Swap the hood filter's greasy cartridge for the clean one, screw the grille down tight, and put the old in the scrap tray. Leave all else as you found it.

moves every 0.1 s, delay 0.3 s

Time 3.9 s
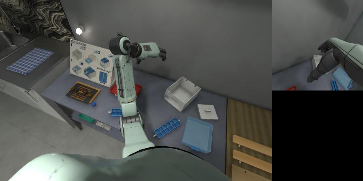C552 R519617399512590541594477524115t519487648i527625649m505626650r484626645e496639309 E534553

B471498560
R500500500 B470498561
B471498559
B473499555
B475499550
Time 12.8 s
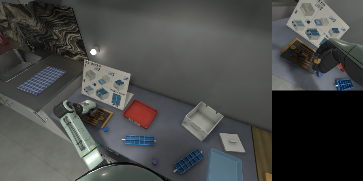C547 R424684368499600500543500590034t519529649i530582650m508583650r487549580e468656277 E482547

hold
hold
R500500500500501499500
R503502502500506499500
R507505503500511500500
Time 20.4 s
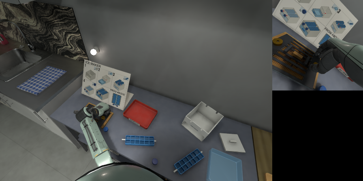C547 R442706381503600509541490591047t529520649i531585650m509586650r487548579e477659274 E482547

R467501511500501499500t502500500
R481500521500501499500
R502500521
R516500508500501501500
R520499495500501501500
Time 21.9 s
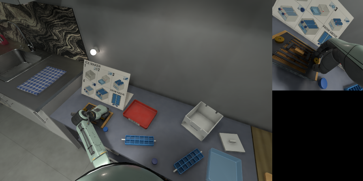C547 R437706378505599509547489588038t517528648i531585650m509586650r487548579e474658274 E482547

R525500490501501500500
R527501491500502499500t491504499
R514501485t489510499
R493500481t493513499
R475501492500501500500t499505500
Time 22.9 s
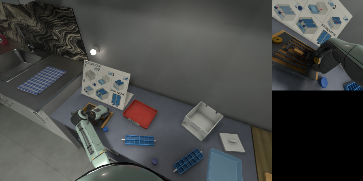C547 R437706378505599509551490586038t517529648i531585650m509586650r487548579e473658275 E482547

R525499491
R527501491500501499500t491503499
R515501484t488510499
R497501478500501500500t492514498
R491501483t499505500
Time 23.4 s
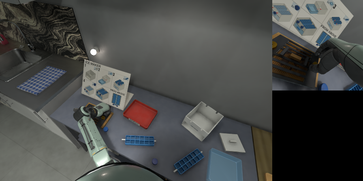C547 R443706381505600509553490584048t528518649i531585650m509586650r487548579e475658276 E482547

R494500494500500499500t502500500
R498500499t503498501
hold
Rt501499500
hold
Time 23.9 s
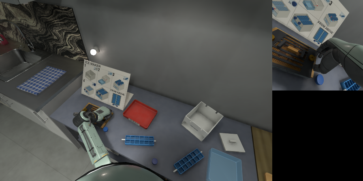C547 R444706373506599509554490584038t517529648i531585650m509586650r487548579e477660271 E482547

R491500505
R475500514500501500500
R476500521
R493500523500501500500
R510500515
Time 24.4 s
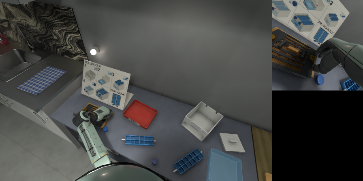C547 R442706374506599508554490584040t519527649i531585650m509586650r487548579e476660272 E482547

R517499500
R522499491500501500500
R528500492
R522501489500501499500t491508499
R503501481501501500500t492514499
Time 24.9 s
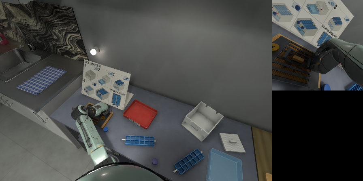C547 R439706382506600508555490583042t524524649i531585650m509586650r487548579e472656278 E482547

R482501485t497509499
R468501502500501499500t501501500
R473500517
R493500523499501500500t503498500
R510500516
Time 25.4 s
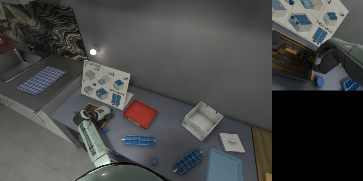C547 R442706375505599509557490582038t517528648i531585650m509586650r487548579e475659272 E482547

R517498501500501501500t501499500
R522499492
R528500492t495502500
R522501488500501499500t490508499
R505501480t490515499
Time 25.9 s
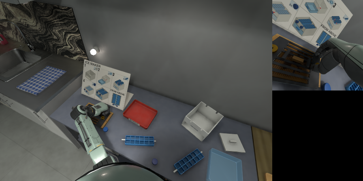C547 R439706381506600508558490581042t524524649i531585650m509586650r487548579e471656279 E482547

R483501485500501500500t496511499
R468500502t501502500
R473500517500501499500t503498500
R492500523
R510500516500501500500
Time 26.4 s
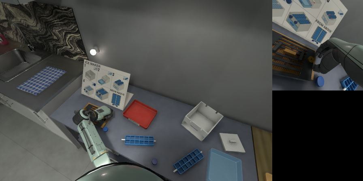C547 R444706375506600508560490580039t517528649i531585650m509586650r487548579e474659273 E482547

R518499501500501501500
R522499492
R528500492500501500500t495504499
R522501488500501499500t491509499
R504502480500501499500t492516499
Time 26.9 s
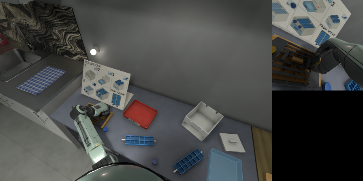C547 R440706381506600508561490578043t524523649i531585650m509586650r487548579e470655279 E482547

R483501485500501500500t497510499
R468500503t501501500
R472500517500501499500
R492500523t503497500
R510500516500501500500
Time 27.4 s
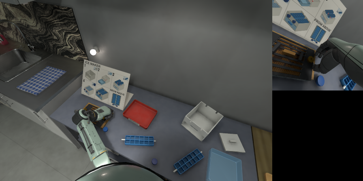C547 R444706374506600508563490577038t517528649i531585650m509586650r487548579e473659273 E482547

R518499501500501501500t501499500
R522499491500501501500
R528500492t495503500
R522501489500501499500t491509499
R504501481t492515499
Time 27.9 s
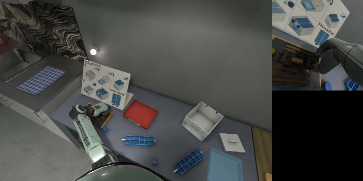C547 R440706381507599508564490576043t524524649i531585650m509586650r487548579e469655280 E482547

R483500485500501500500t497510499
R468501502t501501500
R472500517500501499500
R493500523t503497500
R510500516500501501500
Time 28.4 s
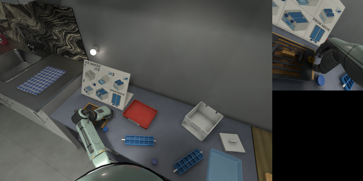C547 R445706374507600508565490575039t517528649i531585650m509586650r487548579e473658274 E482547

R518499501500501501500
R522499492
R528500491500501499500t495504500
R522501488t492510499
R504501481500501500500t493516498
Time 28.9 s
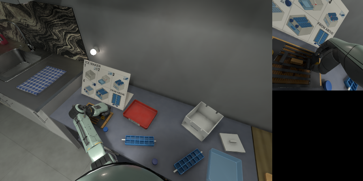C547 R439706381507599507567490574042t521525649i531585650m509586650r487548579e469654281 E482547

R482501485t498510499
R468501502500501499500t500501500
R473500517500501499500t502498501
R492499524500501500500
R510500516t501498500
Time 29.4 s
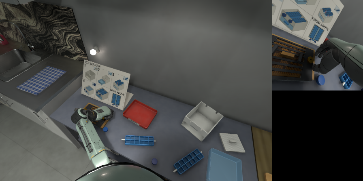C547 R443706374507600507568490573037t517529648i531585650m509586650r487548579e472658275 E482547

R518499500500501501500
R522499491
R528500492500501499500
R522501489t493510499
R503501481500501500500t495516498
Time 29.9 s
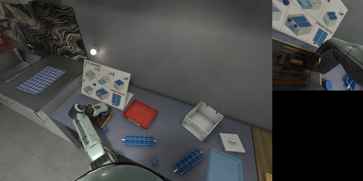C547 R440706381507600507569490571044t524523649i531585650m509586650r487548579e468654281 E482547

R491500480t499510499
R492500488t501501500
Rt502498501
hold
Rt501498500
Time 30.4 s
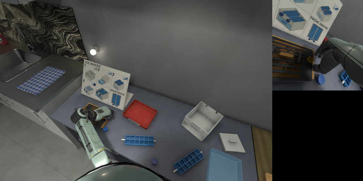C547 R445706374507600507571490570039t518528648i531585650m509586650r487548579e472658274 E482547

hold
R497500501
R483500509
R473500518500501500500
R484499523
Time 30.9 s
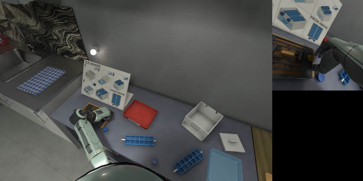C547 R445706372507599507571490570040t520527649i531585650m509586650r487548579e473658274 E482547

R502500521
R514500508
R519498495
R524499491t498502500
R527501491t493506499
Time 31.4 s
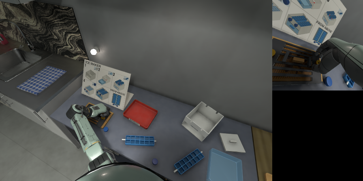C547 R439706381508599507571490569040t520527648i531585650m509586650r487548579e467652283 E482547

R514501485t492513499
R493501481t496515499
R474501493t500505500
R467500511t502499500
R481500521
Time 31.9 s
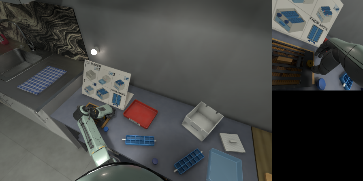C547 R448706377507600507571490569042t518524649i531585650m509586650r487548579e473657277 E482547

R502500521
R515499509
R520499495
R525500490
R527501491t493506499
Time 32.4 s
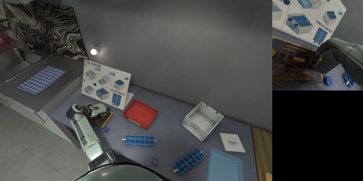C547 R439706381508599507571490569040t519527649i531585650m509586650r487548579e467652283 E482547

R514501485t492513499
R495501479t497515499
R490501483t500505500
Rt501500500
Rt502497500
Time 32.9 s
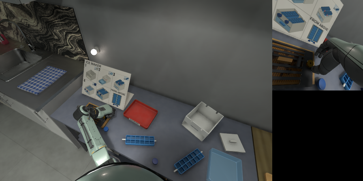C547 R448706377507600507571490569043t518524649i531585650m509586650r487548579e473657277 E482547

hold
hold
hold
R488500509496500504500t500503500i500496500m500497500
R478500518493500507500t500507500i500494500m500494500
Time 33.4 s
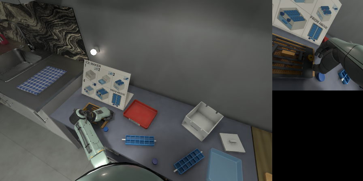C547 R445706372507599507571490570039t519527649i531585650m509586650r487548579e473658275 E482547

R484499515495500505500t500510500i500491499m500491500
R496500505498500502500t500511500m500489500
Rt500505500i500494500m500495500
Rt500498500m499500500
Ri500496500
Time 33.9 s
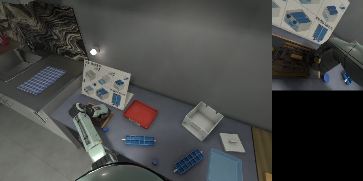C547 R439706377501600500572499570028t520533649i531579650m509580650r487548579e469654282 E482547

Rt500505499i500500499m500496499
Rt501511498i499498499m500493498r500500497
Rt501514497i499497499m500492498r500500496
Rt500507499i500499500m500495499
R500500500500497500500t500508498i500498499m500494498r500500497
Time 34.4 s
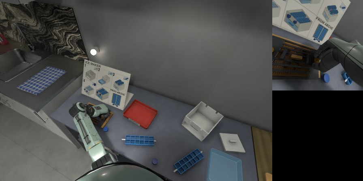C547 R439706377500600500572500570021t520535649i531573650m508577650r487548579e469654282 E482547

R500500501500484500500t500509497i500497499r500500497
R500500500500470500500t500510497m499493497r500500497
R500499500500469501500t500512497r500501497
R500497500500476501500t500513497i499497499m500493497r500501497
R500497501501482500500t500514496i499496499m500492497r500501497
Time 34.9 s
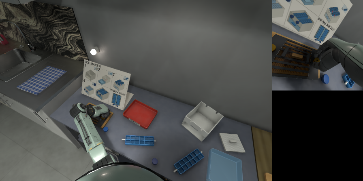C547 R439706377500600500568500574019t520537649i531573649m508576650r487548575e471655280 E482547

R500496501501486500500t499514496r500501497
R500495501500490501500
R500496501500494501500r500501498
R501496501501497500500
hold
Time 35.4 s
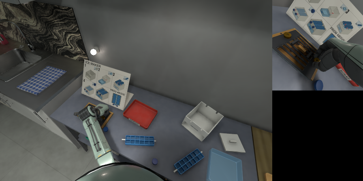C547 R439706377501600500525500597018t521537649i530573649m508575650r487550569e479660273 E482547

hold
R501499501
R501502501500500501500t498511497i500497499m500494498r500501500
Rt499504499i500499500m500498499
Rt501500500i500501500m500501500r500499500
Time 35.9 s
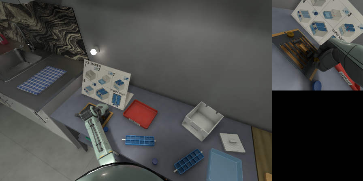C547 R439706377501600500519500598018t521537649i530572649m508575650r487551568e480660272 E482547

Rt500499500r500499500
Ri500502500m500502500
R500501500i500502500m500502500
Rt500498499i500504500m500504500
Rt499496499i500504500m500504500
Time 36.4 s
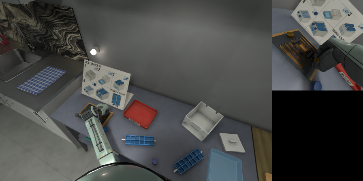C547 R439706377500600500518500598021t522534649i530573649m508575650r487550568e480660272 E482547

hold
Ri500502500r500500502
R500500499500502500500t499500500i500502500r500499506
R500500499500515500500r500499508
R500500500500528499500i500502501r500499507
R499500501500534499500r500499506
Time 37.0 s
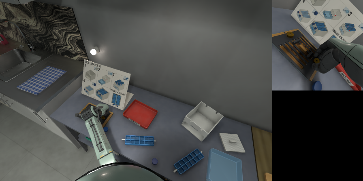C547 R439706377500600500519500598030t521531648i531578649m508580650r487550568e480660272 E482547

R499500501500537500500i500502501m500501500r500499504
R497499499501528499500t499496500i500505500m500505500
R493499496503512496500
R493499496504503495500r500500501
R496499500504500495500t500498500
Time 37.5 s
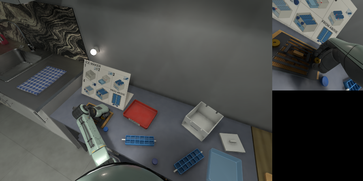C547 R439706377499600500563500577031t520531648i531581650m508581650r487548578e472656280 E482547

R501499509503500496500i500501500
R507501517
R512500513
R516499500
R522500492
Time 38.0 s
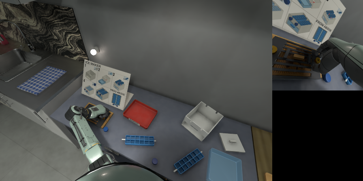C547 R437706378507600507571490570040t519527648i531585650m508585650r487548580e466653282 E482547

R528500493t496505500
R521501488t493511499
R501501480t496516499
R480501487
R467500505t501500500
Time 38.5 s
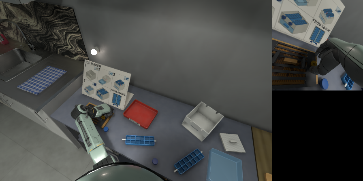C547 R446706379507600507571490569052t522514649i531586650m508585650r487548580e472656280 E482547

R474499519
R494500523t501497500
R511500514
R518499500
R522500491
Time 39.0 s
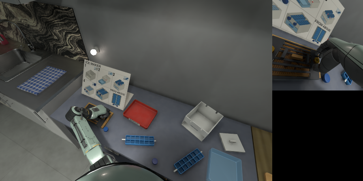C547 R438706378508599507571489569039t519528649i531586650m508585650r487548580e467653282 E482547

R528501492t495505500
R521502488t493511499
R501501480t495517499
R490500480t499509499
Rt501501500
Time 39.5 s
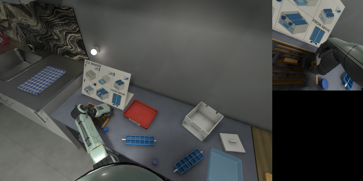C547 R447706379507600507571490569053t522514650i531586650m508585650r487548580e472656280 E482547

R497500497t502497500
hold
hold
hold
R483500509
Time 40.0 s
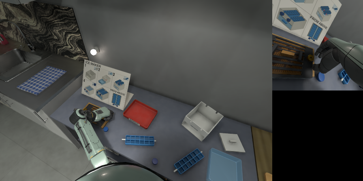C547 R445706372508599507571490569038t519529649i531586650m508585650r487548580e473658275 E482547

R470500519
R482499524
R502500521
R514499508
R519499495
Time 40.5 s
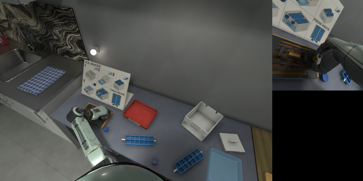C547 R438706377508599507571490569040t519527649i531586650m508585650r487548580e468654280 E482547

R525500491
R528501491t494506499
R514501485t492513499
R493500481t498506499i500498500m500498500
R478501494496500504500t500502500m500499500
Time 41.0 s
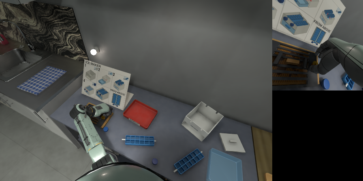C547 R444706380507600507571490570051t525516650i531586650m508585650r487548580e471655281 E482547

R475500511493500507500t502504499i500497499m500497499r500500499
R484499513495500505500t501501500i500498500m500498500r500501500
R496500505498500502500t501503500i500497500m500497500r500501500
Rt500503500r500500501
Rt500506500i500497500m500497500
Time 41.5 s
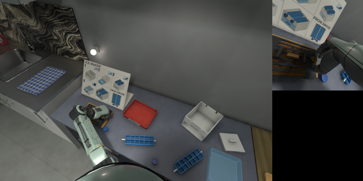C547 R441706375503600503572496570040t518525649i531584650m508584650r487548580e469655281 E482547

Rt500508500i500494500m500494500r500499500
Rt500510500i500495500
Rt500508500i500495500m500495500
Rt500498500i500495500m501500500
Rt501502499i500499500m500498499
